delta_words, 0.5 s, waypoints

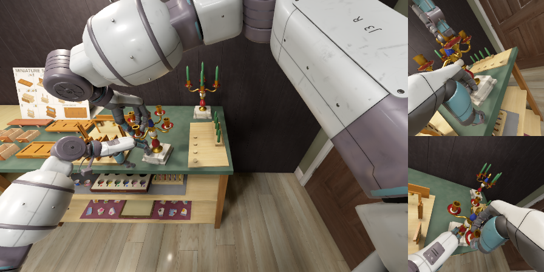R -252 335 452, 0 100 0, 53 0 85, 15, tips 20 39 154, 34 75 155, 9 75 154. L -295 519 473, 25 93 26, -69 36 -63, 61, tips 22 -17 153, 30 -99 154, 6 -99 154. Base. Head -24 40. Camera 562, 0 63 77, 100 0 0

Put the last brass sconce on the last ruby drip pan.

R left 1 down 3 away 2 ccw 46 open 8t500496500i500504500m500505500 L down 16 tipnear 2 tipleft 1 close 4t500501500i500500500m501508501 B500500500
